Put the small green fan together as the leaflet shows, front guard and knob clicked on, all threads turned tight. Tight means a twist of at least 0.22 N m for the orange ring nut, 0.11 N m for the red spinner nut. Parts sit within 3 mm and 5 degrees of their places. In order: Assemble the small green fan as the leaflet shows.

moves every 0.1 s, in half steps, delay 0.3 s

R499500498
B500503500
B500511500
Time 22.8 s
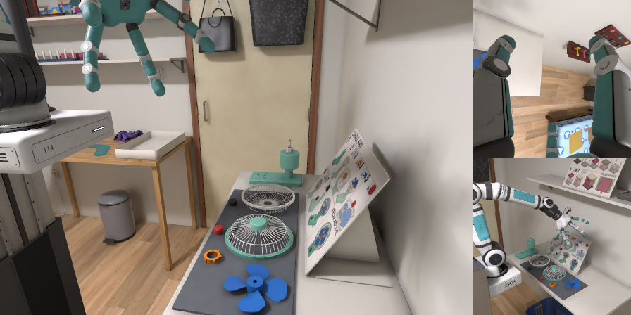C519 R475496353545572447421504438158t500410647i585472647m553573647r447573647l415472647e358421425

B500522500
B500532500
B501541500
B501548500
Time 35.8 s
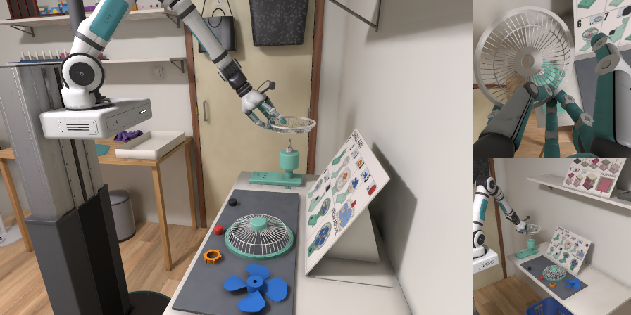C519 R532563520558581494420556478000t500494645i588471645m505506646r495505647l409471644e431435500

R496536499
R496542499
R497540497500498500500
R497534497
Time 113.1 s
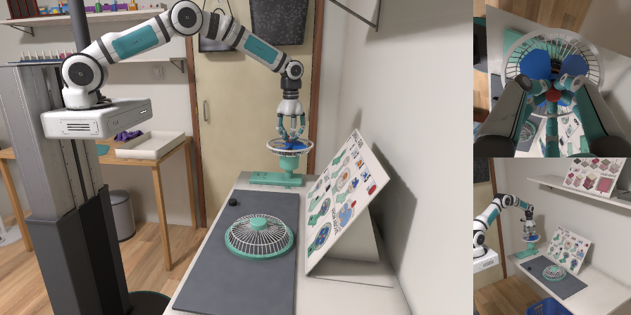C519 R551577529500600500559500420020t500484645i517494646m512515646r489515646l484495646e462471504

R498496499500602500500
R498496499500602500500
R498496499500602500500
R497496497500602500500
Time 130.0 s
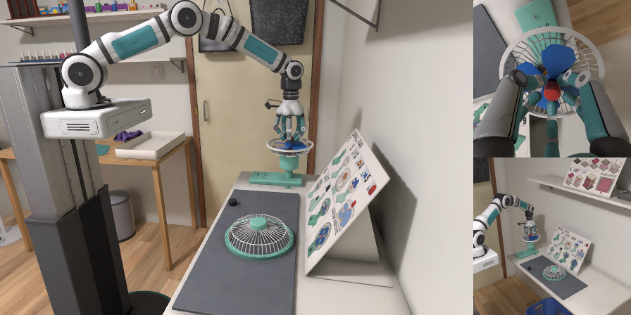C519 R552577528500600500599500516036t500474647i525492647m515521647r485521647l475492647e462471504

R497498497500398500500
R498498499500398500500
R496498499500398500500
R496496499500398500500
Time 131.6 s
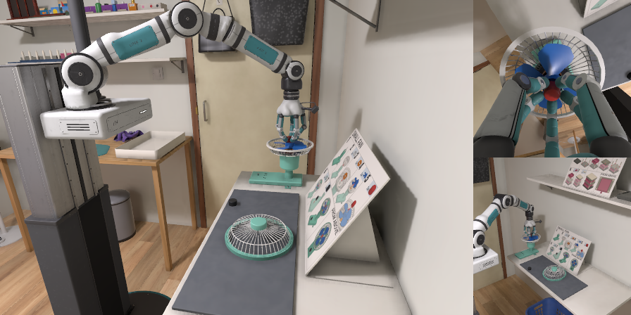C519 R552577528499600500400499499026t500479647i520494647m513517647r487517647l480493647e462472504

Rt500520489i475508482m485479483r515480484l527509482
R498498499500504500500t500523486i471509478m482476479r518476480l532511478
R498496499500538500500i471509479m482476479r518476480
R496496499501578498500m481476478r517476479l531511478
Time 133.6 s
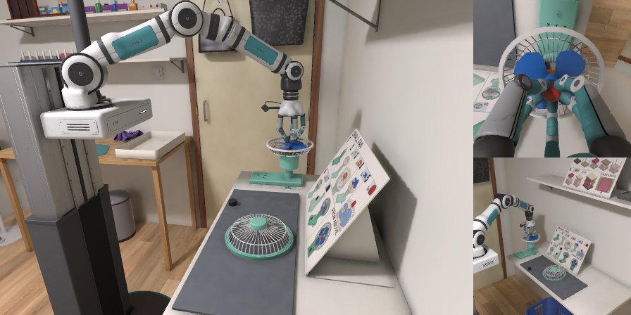C519 R552578529500600500591500542020t500482646i517495646m511514646r490515646l482494646e462472504

R497496497500602500500
R497496497500602500500
R495494497500602500500
R495496497500602500500
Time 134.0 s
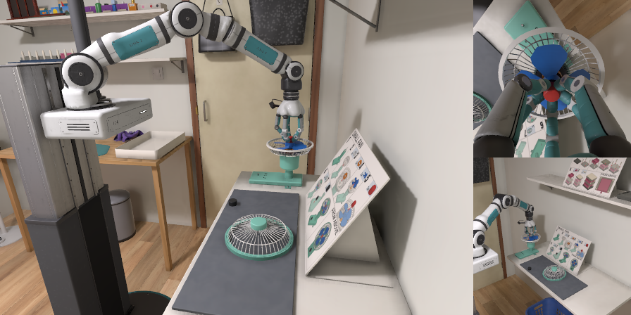C519 R552578529500600500594500467020t500482646i517495646m511514646r490515646l482494646e462472504

R495496497500602500500
R495494497499602498500
R495496497500602500500
R495496497500602500500
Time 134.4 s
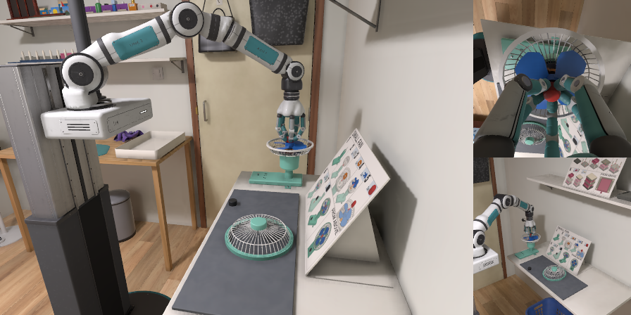C519 R552578528499600500544500410020t500482646i517495646m511514646r490515646l482494646e462472504

R495496497500602500500
R495496497500602500500
R495496497500602500500
R496496499500594500500t500518489i474506482m482480482r514478483l525511483
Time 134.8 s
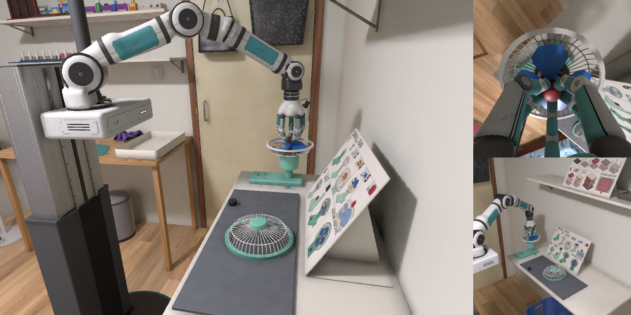C519 R552578528500600500469500405020t500482646i517495646m511514646r490515646l482494646e462472504

R496494499500558500500t500506497i490502495m493493495r505492495l509504495
Rt500499500i501500500m500500501r500500501l500500501
R496494499500500500500m500501500r500501500l500500499
R496496499500490500500t500500499m500500499l500500499
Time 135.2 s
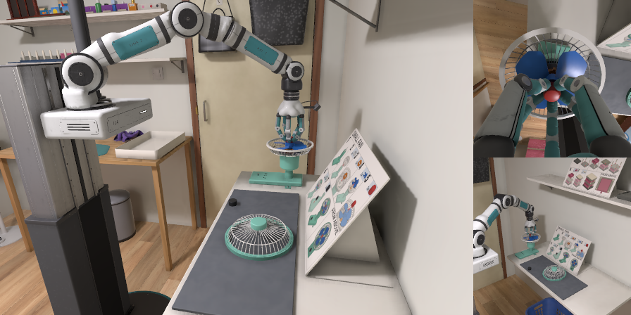C519 R552578528500600500414500448020t500482646i517495646m511514646r489515646l482494647e462472504

R498496499500454500500t500500499i500500499m500500499r500500499l500500499
R498496499500416500500t500498499i501499499m501502499r498502499l498500499
R498496499500400500500t500495499i505497499m504506499r496505499l495499499
R498496499500398500500t500494500i506497499r496506500l495499500
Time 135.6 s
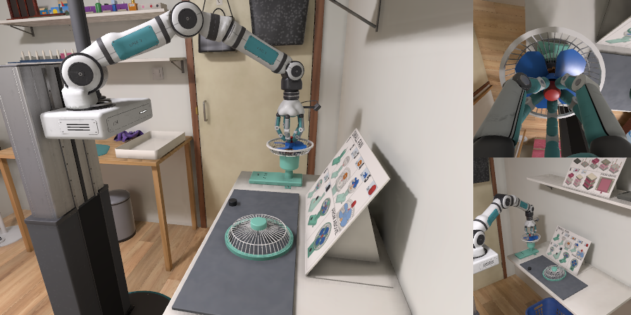C519 R552578528499600500417499445024t500479646i520495647m513516647r489516647l480493647e462472504

R497498497500398500500t500496501m502504501r497504501
R497498497502398499500t500499501i502499501m500501501r499501501
R497498497502398499500
R497496497500398500500
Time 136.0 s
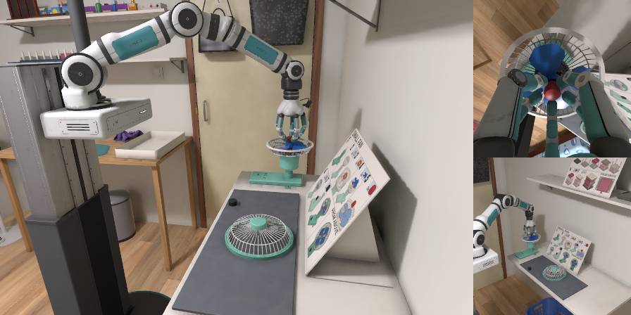C519 R552577529499600499477499403036t500474646i524493646m516520646r485521646l476492646e462472504

R498498499500398500500i499500500
R498498499500398500500
R498498499500398500500
R498496499500396500500
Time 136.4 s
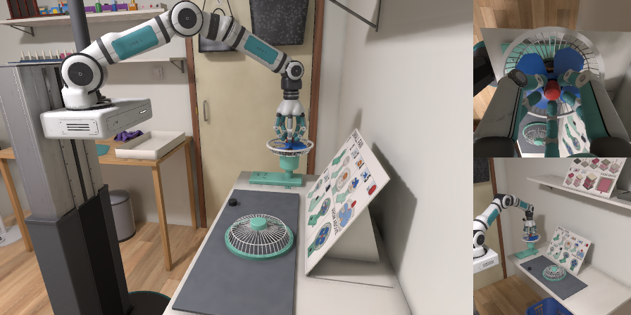C519 R552577528500600500552500414036t500474647i525492647m515521647r484521647l475492646e462472504

R496498499500396500500
R495498497500398500500
R497498497500398500500
R497496497500398500500
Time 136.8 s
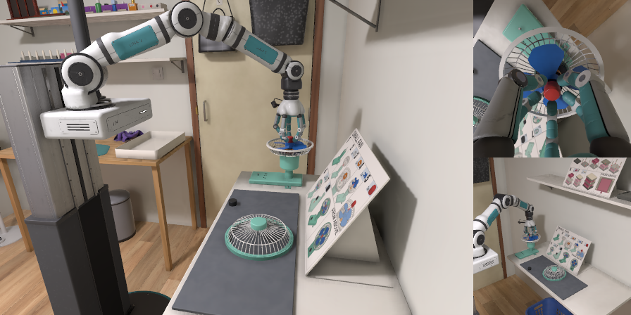C519 R552577528500600500597500476036t500474647i525492647m515521647r485521647l475492646e462472504

R498498499500398500500
R498498499500398500500
R498498499500398500500t500503500i497501500m498498500r502498500l502501500
R498498499500398500500t500505500i495502500m497496500r503496500l504502500
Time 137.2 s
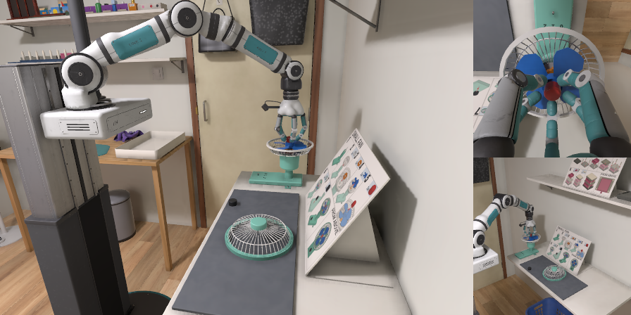C519 R552577528500600500586500551036t500474647i525492647m515521647r485521647l475492646e462471504

R495498497500408500500t500505500i495502500m497496500r503496500
R495498497500444500500t500505500i494502500m497495500r503496500l505502500
R498498499t500505500i494502500m497495500r503496500l505501500
Rt500505500i494502500m496495500r503496500l505501500
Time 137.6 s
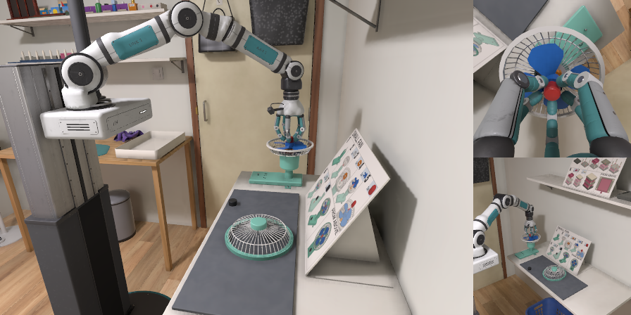C519 R552577528500600500527500596030t500477647i522493647m513518647r486519647l477493647e462472504

R498498499500512500500t500502499i497501498m498497498r502498499l502501499
R498498499500550500500t500511494i484505490m489486490r510487491l515506491
R498500499500586500500t500520487i473509480m482477479r517477480l527509481
R498498499499602498500t500524483i467511474m478472473r520472474l533510475
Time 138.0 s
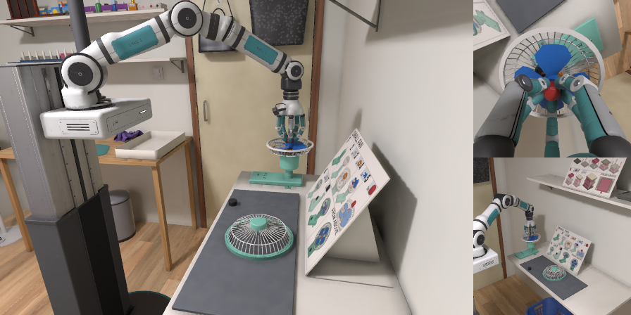C519 R552577528500600500512500599023t500481648i518494648m512516648r488516648l480493648e462472504

R498496499499606498500m478473474r519473475
R497496497502606499500t500523485i468510476r519473476l531511477
R497496497502604499500m478474475
R497494497500604500500l530511477
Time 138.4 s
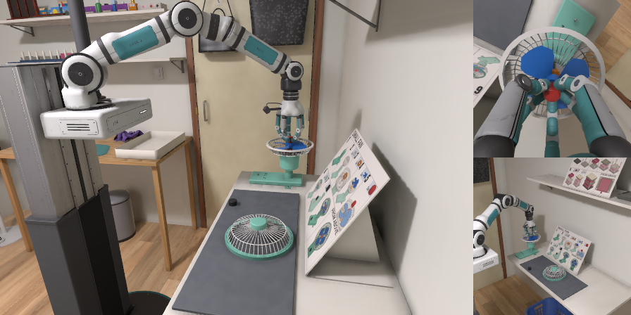C519 R552578528500600499569500573020t500483646i517495646m512514646r489515646l482494646e462472504

R497494497500606500500
R497496497500606500500
R497496497500596500500
R497494497500556500500
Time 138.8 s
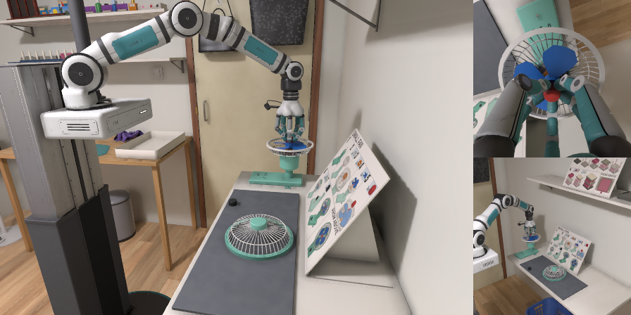C519 R552578529500600500600500502020t500483646i517495646m512514646r490515646l482494646e462472504

R497494497500518500500
hold
hold
R497494497500516500500
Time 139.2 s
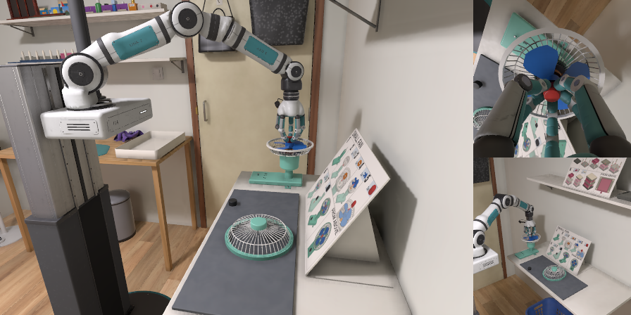C519 R552578529500600500586500449020t500483646i517495646m512514646r490515646l482494646e462472504

R497494497500532500500
R497496497500536500500m477475475r518472476l530511477
R497496497500536500500
R497494497500538500500
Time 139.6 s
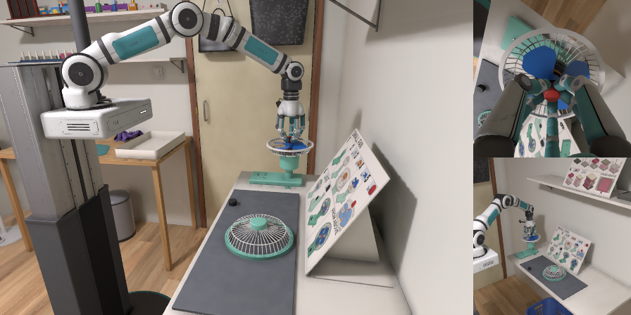C519 R552578529500600500581500441020t500483646i517495646m512513646r490515646l482494646e462472504

R497494497500538500500
R497496497500538500500i469511476m475476475r516471476l530509478
R497496497500538500500
R497494497500538500500
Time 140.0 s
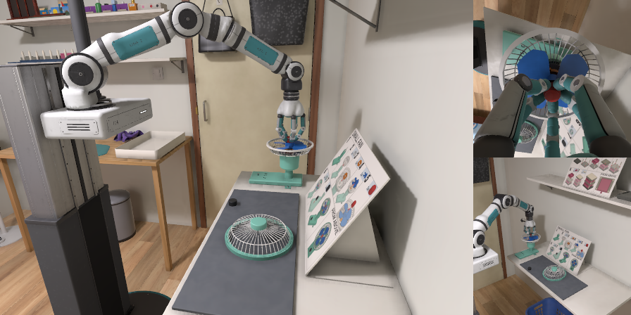C519 R552578529500600500561500421020t500483646i516494646m513513646r491516646l482495645e462472504

R497494497500536500500i469512476m473477475l530507478
R497494497499528498500i469514476r513470476l530505478
R497494497500520500500t501523485i470515476m470479474r512469476l531503478
R497494497500516500500t501523485i472516477r511468476l532501478
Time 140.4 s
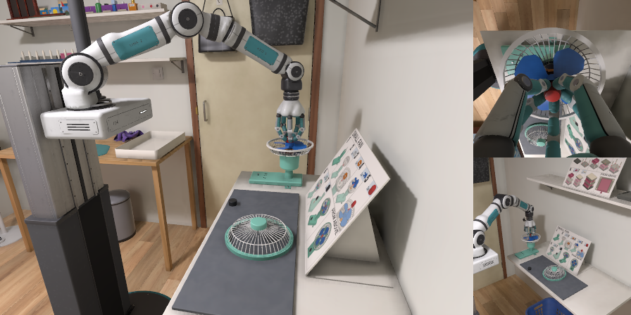C519 R552578529499600500537500407020t500482646i516492646m515512646r493517646l483497645e462472504

R495494495500514500500t501523485i473517477m470481475r511467476l533500478
R495494495500512500500i474518477m470482475l534499477
R495494495500514500500t501523485i474519478m469483476r510466476l534497477
R495494495500524500500t501523485i475520478m468483476
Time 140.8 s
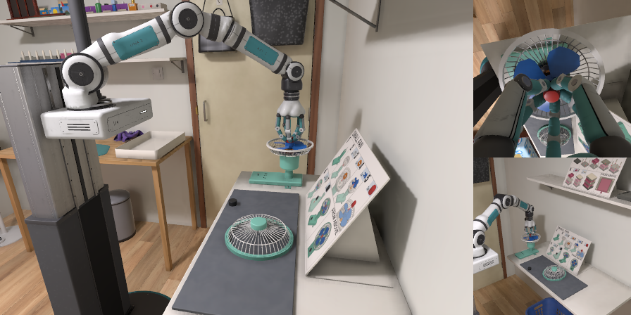C519 R552578529500600500524500403020t500483646i514491645m514510646r493517646l481498645e462472504

R495494497500534500500t501523485i476521478m467484476r508466476l535495477
R495494497500540500500t501523485i476523478r507465476l535494477
R493494498500538500500t501523484i478525478m466485475r505464475l535492476
R495494497500530500500t501523484i478527478l535491476
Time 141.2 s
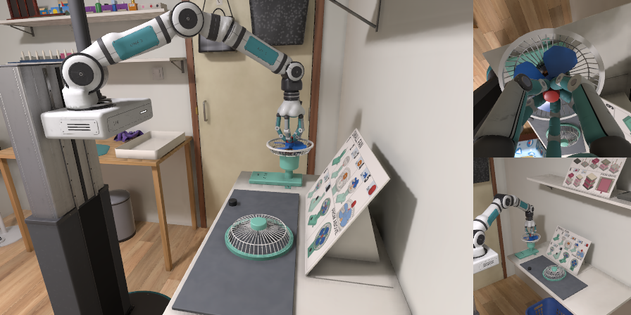C519 R552578529500600500510500400020t500483646i513490645m515509645r495517645l481499645e462472504

R495494497500522500500t501523484i479529478r501463475l535490476
R496496499500494500500t502523484i480531478l536489476
Rt502524485i481532478m468484476r498461476l536487476
Rt502523485
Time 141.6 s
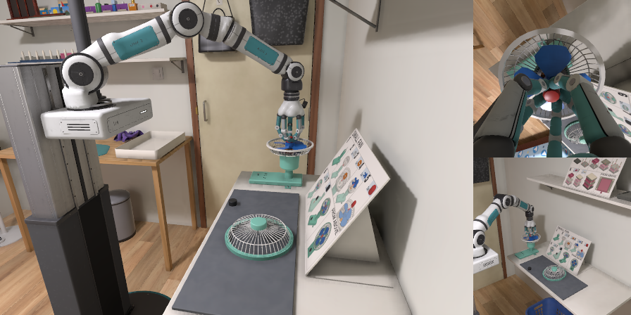C519 R552578528500600500487500401019t500482646i512487645m513511646r498518645l482499645e462472504

Rt502524484l536487475
Rt502524484i480532477
Rt501515492i483518486m480487486r504474485l525493487
Rt500503499i498504499m496498499r500495499l505499499
R496496499500506500500t500499500i501500500m500501500r499500500l500501500
Rr499500500
Rt500500499i500501499m499501499r498500499l500499499
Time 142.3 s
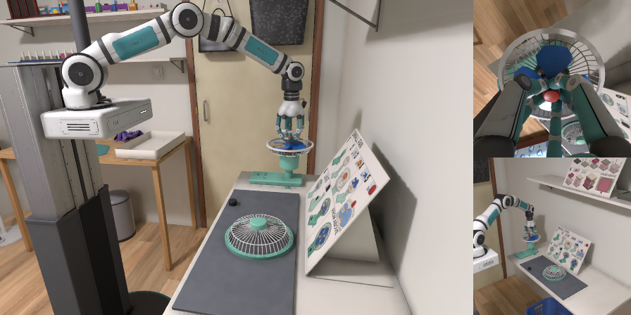C519 R552578528500600500493500400019t500482646i512488645m512512646r497518645l481497646e462472504

R498498499500502500500t500499499i500501499l499499499
Rt500496499i503500499m501503499r496502499l496498499
R497496497502502499500t500493500i510501500m502507499r492504500l494495500
Ri512501501m502509500r489503501l495494501
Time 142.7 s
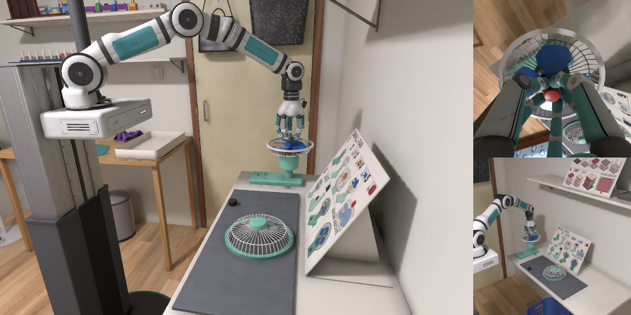C519 R552578528500600500491500400024t500480646i514486645m514514646r497520645l479498646e462472504

Rt500497501i508504502m501506501r491501502l498496501
R498498499r495499501
R498496499i501503501m500500501
R496486499r500499500
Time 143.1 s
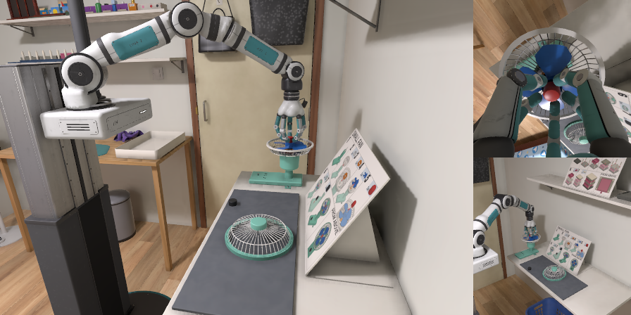C519 R552578528500600501490500401036t500473646i523488646m515520646r488523645l474493646e462472504

R494476493501500498500t500496500i504500500m502503500r498502500l497498500
R491470482502502493500t500493500i507498500m504506500r496505500l494497500
R484468463502506485500t500491500i509498500m505507500r494507500l492497500
R476466442506508476500t500494500
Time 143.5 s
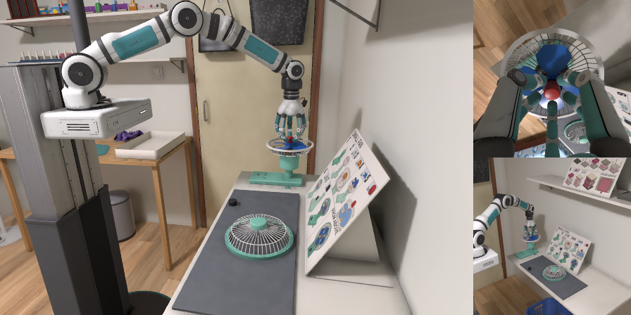C519 R552576528500600501490501401038t500473646i525491647m516522647r485522646l474492646e462472504

R467470426508510469500
R462482415506514463500
R461494411506514461500m501501500
R459504405505516457500
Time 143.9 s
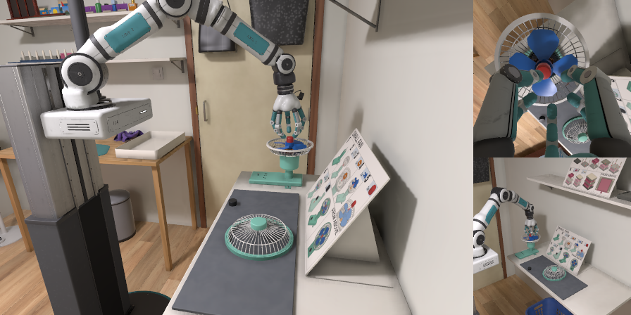C519 R549570519514599504485506401054t500464646i534489647m520528647r479528646l467489646e455458499

R457512396504518453500
R455518396504518455500
R458522402502518462500
R461526399500518469500
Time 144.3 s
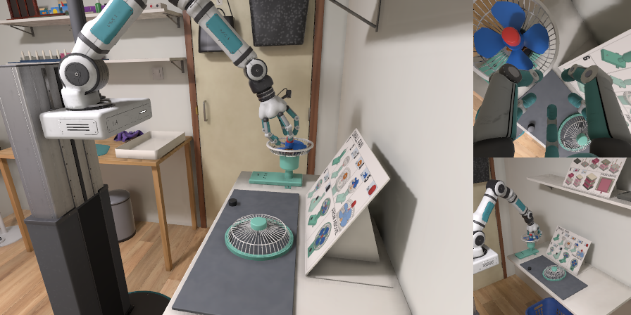C519 R541569499545589504477516404056t500464646i535489647m521529647r479529646l466489646e442442490

R459532389497520482500
R456538386499522496500
R457540383502524516500
R459542381505526534500
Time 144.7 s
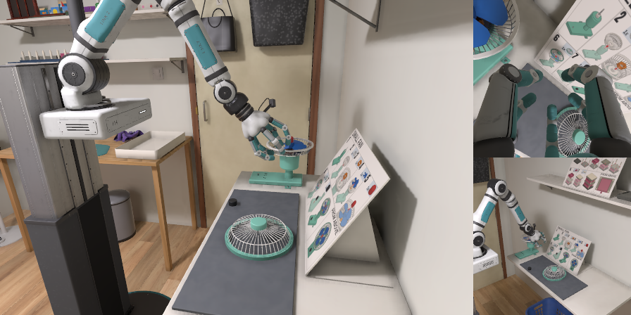C519 R533574477566575498469524408056t500464646i535489647m521529647r479529646l466489646e439439482

R461540382508526545500
R460540387512524551500
R466542399514520552500
R471544412516518550500
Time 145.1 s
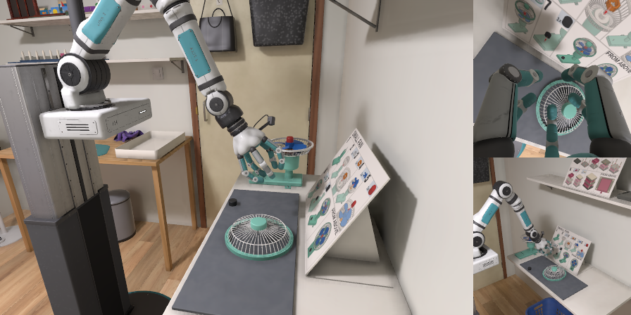C519 R524584451552584488450520416056t500464646i535489647m521529647r479529646l466489646e441442471

R480542437514514542500
R487536460513508534500
R493526481509504525500
R496516495504502515500
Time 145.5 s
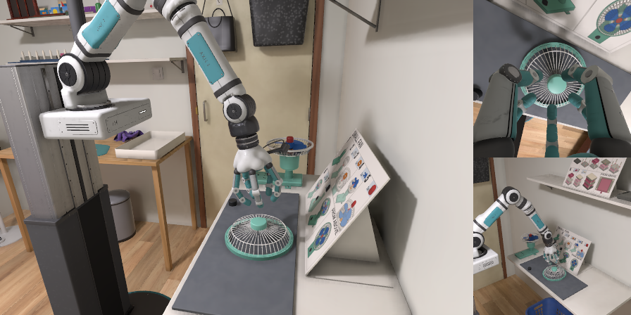C519 R516594431516598494433506426056t500464646i535489647m521529647r479529646l466489646e447450459

R499506502502500506500
hold
R498498501
hold
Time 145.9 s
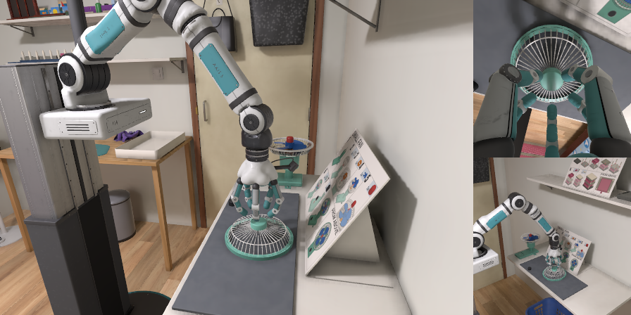C519 R515600427500600500430500428056t500464646i535489647m521529647r479529646l466489646e452460454

hold
hold
hold
R501500502
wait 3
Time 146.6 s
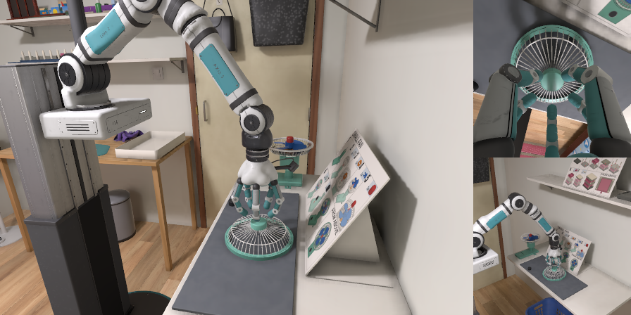C519 R515600427500600500431500428056t500464646i535489647m521529647r479529646l466489646e453460454

R498504499
R498512499
R498522499
R498528499
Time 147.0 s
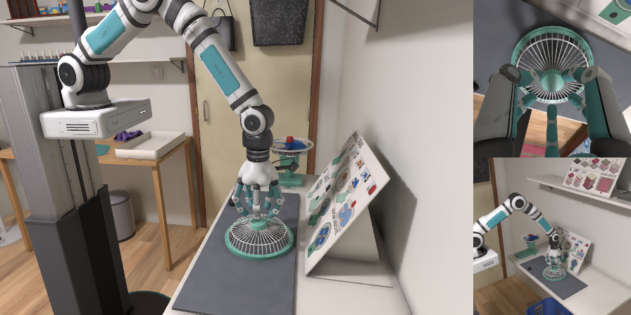C519 R515600427500600500431500428056t500464646i535489647m521529647r479529646l466489646e453461454

R498528499
R496524499t500501500i498500500m499498500r501499500l501500500
R498516499t500505500i495501500m497496500r503497500l504501500
R498510501m497496500
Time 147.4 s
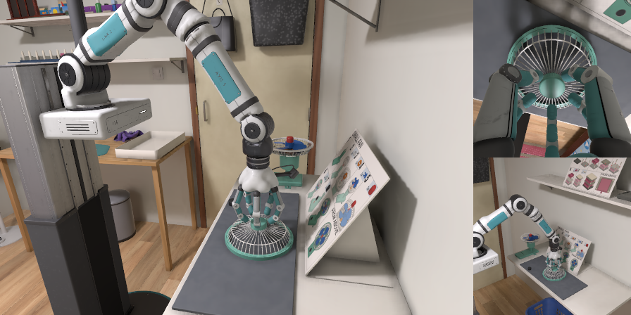C519 R515606427500600500431500428056t500464646i535489647m521529647r479529646l466489646e454464453

R498504501t500505500i495502500m497496500r503497500l504501500
Rt500505500i495502500m497496500r502496500l504502500
Rt500504500i494502499m497495499r502496500l504502500
Rt500499500i494502499r502496500l504502500
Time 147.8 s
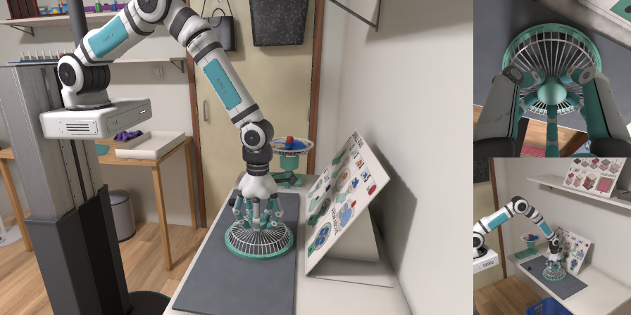C519 R515609427500600500431500428049t500468646i531490647m519526647r481527646l469490646e456467452

Rt500499500i494502500m497495500r503497501l499500501
Rt500504499i496501499m497496499r502497499l504501499
Rt500511496i486504493m492489494r508490494l513504494
Rt500517493i478508488m487482488r513483489l522507489
Rt500518491i476508486m486480486r514481487l523508487
